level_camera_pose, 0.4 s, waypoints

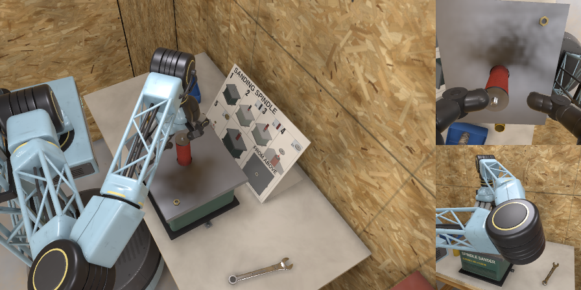R -88 841 611, -1 100 0, -87 0 -50, 44, tips 0 -35 158, 30 122 160, 0 33 160, -30 122 159. Camera 1183, 2 81 58, 100 -2 0
R478710403499600500413500450044t500500500i500500500m500500500r500500500

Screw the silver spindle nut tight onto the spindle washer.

R475737373499600500413499450045i500502498m500499500r500502498
